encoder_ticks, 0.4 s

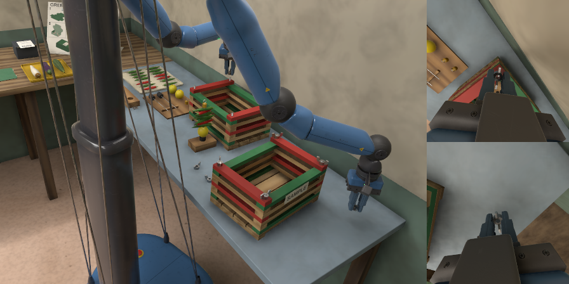R joints 52 24 53 0 -76 -82, 377 -596 59, 0 0 -100, 50 -86 0, 17. L joints -8 33 62 -6 -85 35, 662 157 195, 18 8 -98, 45 -89 0, 17. Torso joints 845. Base. Camera -612 -785 843, 66 52 -55, 65 -76 7
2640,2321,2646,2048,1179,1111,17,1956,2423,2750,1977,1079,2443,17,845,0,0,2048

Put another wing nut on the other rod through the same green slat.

2571,2236,2967,2051,943,1117,0,1956,2423,2750,1977,1079,2443,0,845,0,0,2048
